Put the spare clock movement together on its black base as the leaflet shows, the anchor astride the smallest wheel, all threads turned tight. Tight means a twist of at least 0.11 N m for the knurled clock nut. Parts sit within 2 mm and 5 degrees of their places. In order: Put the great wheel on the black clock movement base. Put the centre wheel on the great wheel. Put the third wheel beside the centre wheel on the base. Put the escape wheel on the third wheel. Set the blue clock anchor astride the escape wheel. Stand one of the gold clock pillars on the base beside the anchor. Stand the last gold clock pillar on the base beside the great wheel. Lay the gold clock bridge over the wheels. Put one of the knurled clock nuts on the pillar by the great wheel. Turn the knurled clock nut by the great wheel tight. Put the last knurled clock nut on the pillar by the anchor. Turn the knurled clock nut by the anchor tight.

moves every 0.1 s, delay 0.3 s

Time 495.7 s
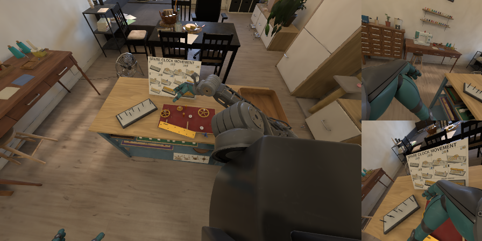C557 R492624372420557483501529596096t515488623i521606624m504606625r487607622e602615306 L426619225501569572600502496096t515512623i521394624m504394625r487393622e499636129 E417557

hold
B500500498
B500499494
B500499487
B500498480
B500497473
B500496466
B500496460
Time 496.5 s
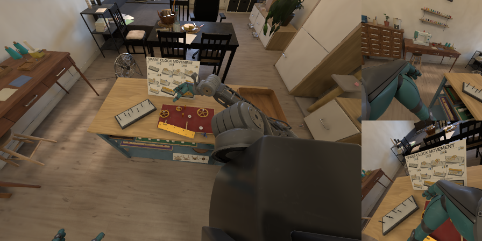C557 R493624373420557484502529596096t515488623i521606624m504606625r487607622e603615305 L426619225502569572600502496096t515512623i521394624m504394625r487393622e499636129 E417557

B501495454
B501494448
B501493442
B501493437
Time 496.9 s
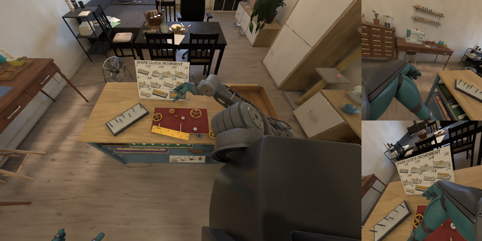C557 R493627375419557485503529596096t515488623i521606624m504606625r487607622e602618306 L423623229503569572600502494096t515512623i521394624m504394625r487393622e494639132 E417557

B502492432
B502491428
B503491424
B504490421
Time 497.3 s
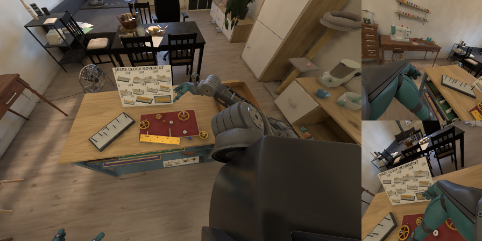C558 R497625373419557486504529596096t515488623i521606624m504606625r487607622e605617303 L426621227503569572600502493096t515512623i521394624m504394625r487393622e497638129 E417557

B505490417
B506490415
B506490413
B507489411
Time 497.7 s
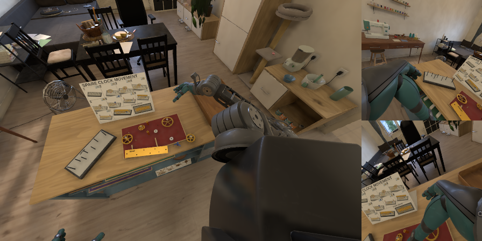C558 R497626374419557486504529595096t515488623i521606624m504606625r487607622e605617304 L427622228503569572600502493096t515512623i521394624m504394625r487393622e497638130 E417557

B508490410
B509490410
B509491410
B510492411
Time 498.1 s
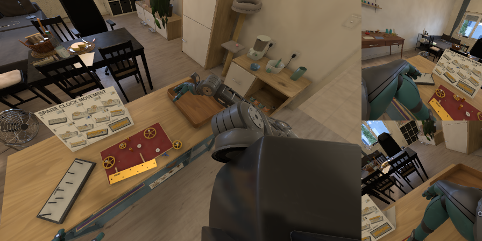C557 R496624376419557486505529595096t515488623i521606624m504606625r487607622e604616305 L425620231504569572600502492096t515512623i521394624m504394625r487393622e495637133 E417557

B510493412
B510493413
B510494415
B510495418
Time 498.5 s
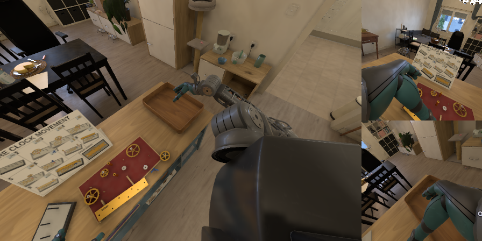C558 R494626373419557487505529595096t515488623i521606624m504606625r487607622e601618302 L422622229504569572600502492096t515512623i521394624m504394625r487393622e491639130 E417557

B510496422
B509497426
B508498430
B508498434
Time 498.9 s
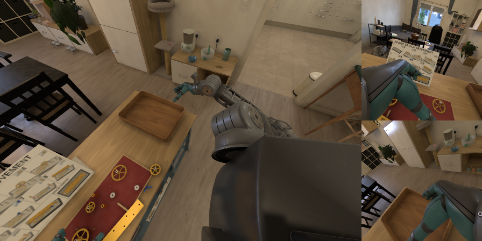C557 R497625372419557486505529595096t515488623i521606624m504606625r487607622e605616301 L425621227504569572600502492096t515512623i521394624m504394625r487393622e495637128 E417557

B507498439
B507499444
B506500450
B505500456
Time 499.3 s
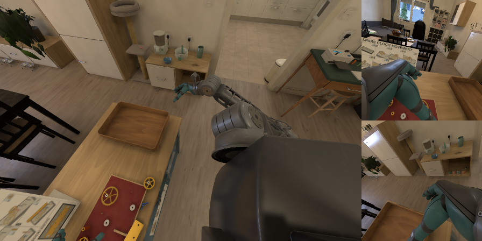C558 R495624373419557485503529596096t515488623i521606624m504606625r487607622e604616304 L426620227503569572600502494096t515512623i521394624m504394625r487393622e497637130 E417557

B503500462
B503500468
B502500475
B502500482
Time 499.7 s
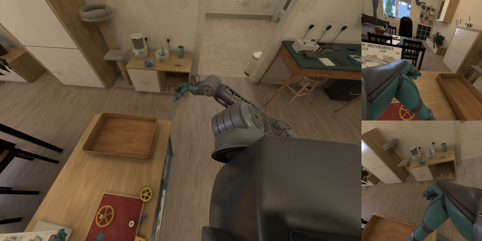C557 R496625373420557485503529596096t515488623i521606624m504606625r487607622e605616305 L427621227503569572600502494096t515512623i521394624m504394625r487393622e498638130 E417557

B501500489
hold
hold
hold
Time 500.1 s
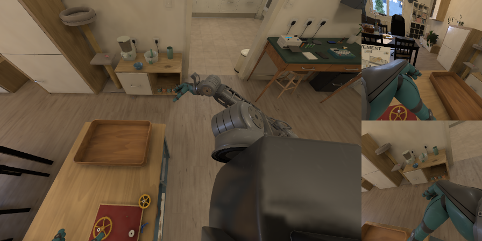C558 R494626373420557484502529596096t515488623i521606624m504606625r487607622e603617305 L426622226502569572600503495096t515512623i521394624m504394625r487393622e498638129 E417557

E506500
E522500
E547501
E576501
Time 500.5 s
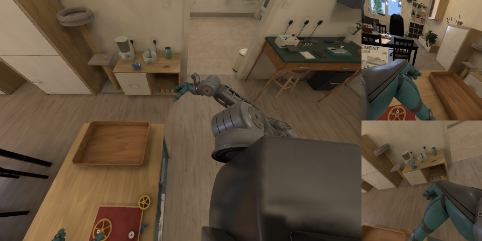C558 R490626370420557483501529596096t515488623i521606624m504606625r487607622e600618303 L423622222501569572600503496096t515512623i521394624m504394625r487393622e496639126 E417557

E605501
E630501
E651502
E666502
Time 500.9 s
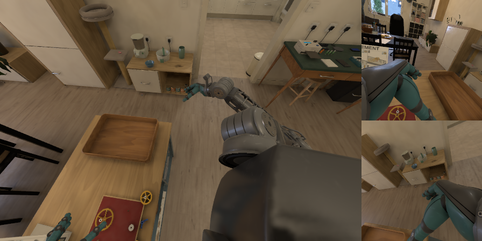C558 R508626372418557493512529595096t515488623i521606624m504606625r487607622e610617293 L425622233509569572599503485096t515512623i521394624m504394625r487393622e487638130 E425557

E676502
E681502
E679502
E670502
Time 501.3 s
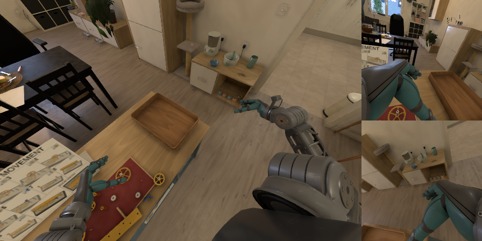C558 R578626347426557534558529576096t515488623i521606624m504606625r487607622e626617228 L437622268544569557578503437096t515512623i521394624m504394625r487393622e439638147 E458558

E656502
E636501
E612501
E584501
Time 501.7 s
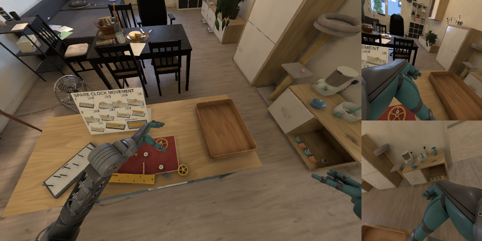C558 R635625266469557576594529516096t515488623i521606624m504606625r487607622e590616145 L478621304571569512514503401096t515512623i521394624m504394625r487393622e397637214 E501558

E553501
hold
hold
hold
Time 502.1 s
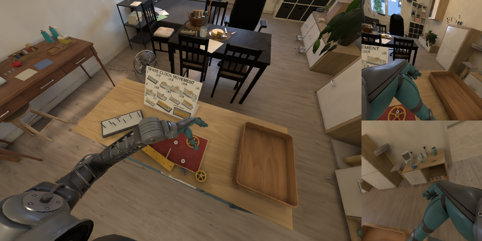C559 R635624191514557581588529463096t515488623i521606624m504606625r487607622e532615113 L523620307567569472459503409096t515512623i521394624m504394625r487393622e407636274 E531559

hold
hold
hold
hold
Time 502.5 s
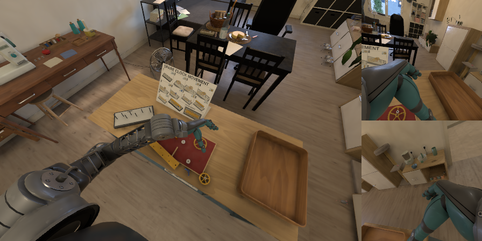C559 R626624172525557578582529452096t515488623i521606624m504606625r487607622e513615109 L531620302562569463447503415096t515512623i521394624m504394625r487393622e411636286 E536559

hold
Li501500500r500513502
Li502500500m501500500r501546492
Li502500500m502500500r502560468
Lr502547450
Lr502520459
hold
Lr500501493
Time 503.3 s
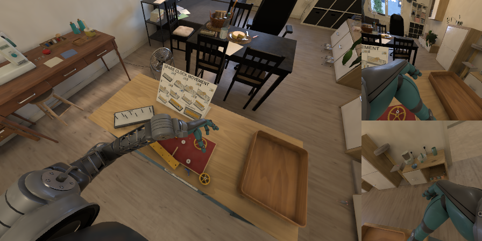C559 R626624171525557578582529451096t515488623i521606624m504606625r487607622e513615109 L531620302562569463447503415096t515512623i523395624m505394625r488441611e411636286 E536559

Lt500498501i500503501m500502500r500499495
L502505503502504503500t500488501i500515501m500512500
L505511506505510507500t500489501
L506515510507513509500t500487500i501511500m500512500
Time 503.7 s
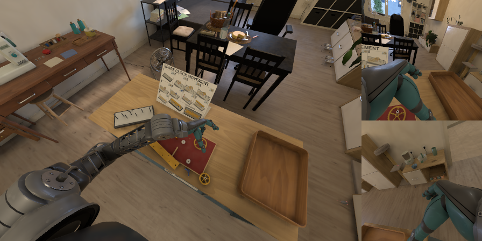C559 R626624171525557578582529451096t515488623i521606624m504606625r487607622e513615109 L531620302562569463447503415096t515512623i523394624m506394625r490461570e411636286 E536559

L506516511508514510500t500488500i501510500m500512500
L506517510508515510500t500487500i500511500m500512500
L506516509508515509500t500486500i500511500m500512500
L506516509509515508500t500488500i500512500m500512500
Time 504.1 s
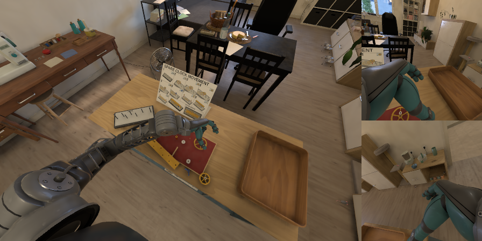C559 R626624171525557578582529451096t515488623i521606624m504606625r487607622e513615109 L532623304552576461438503422076t515500624i523410626m506406625r490460566e413633292 E536559

L506516509510514508500t500490500i500512500m501512500
L506517508510514507500t500491500i500506500m501505500
L506517508510515507500t500498500i500504500m500505500
L506518508511515506500t500497500m500504500
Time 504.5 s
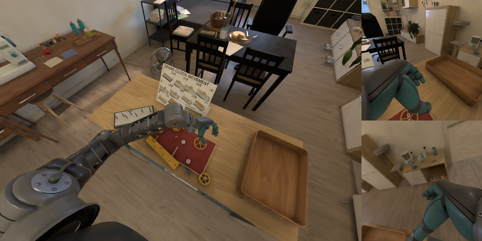C559 R626624171525557578582529451096t515488623i521606624m504606625r487607622e513615109 L534631308534586461422502437044t515483624i524424626m506422625r490460566e417628299 E536559

L506517508512514506500t500497499i500503499m500503499
L505518506511514505500t500499500i500500499m500501500
L505518505511514504500t500499500i500499500
L504518505512515503500
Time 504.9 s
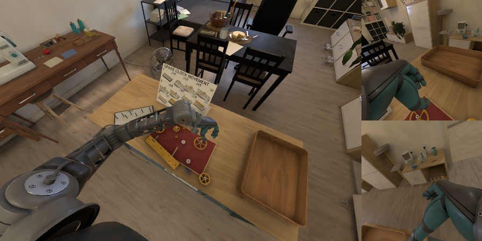C559 R626624171525557578582529451096t515488623i521606624m504606625r487607622e513615109 L535638312517594469411502455030t515476624i524432626m506431625r490460566e421625304 E536559

L504519504512515503500
L503519504512514503500
L503520503512514502500
L502519502513514501500
